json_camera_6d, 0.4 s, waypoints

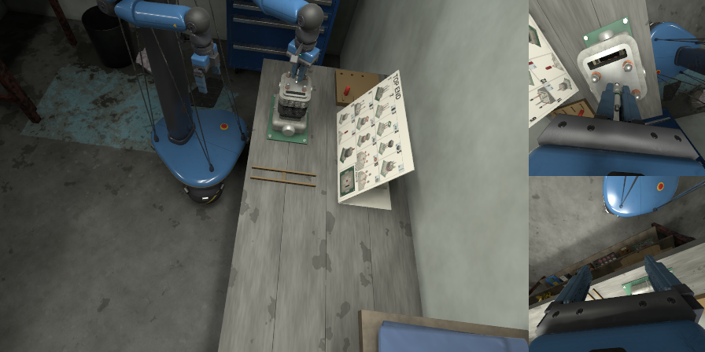R -194 -340 1180, 2 54 84, 37 -78 50, 94. L 119 -355 1177, -8 51 86, -80 -54 25, 15. Base. Camera 1046, 8 -51 -86
{"right": {"position": [-0.194, -0.340, 1.180], "rotation": [-0.931, -0.299, 0.211, 0.366, -0.785, 0.500], "gripper": 0.094}, "left": {"position": [0.119, -0.355, 1.177], "rotation": [-0.588, 0.669, -0.454, -0.805, -0.540, 0.246], "gripper": 0.015}, "base": [0.000, 0.000, 0.000]}

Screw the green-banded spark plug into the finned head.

{"right": {"position": [-0.194, -0.340, 1.180], "rotation": [-0.931, -0.299, 0.211, 0.366, -0.785, 0.500], "gripper": 0.094}, "left": {"position": [0.118, -0.349, 1.185], "rotation": [-0.588, 0.669, -0.454, -0.805, -0.540, 0.246], "gripper": 0.009}, "base": [0.000, 0.000, 0.000]}
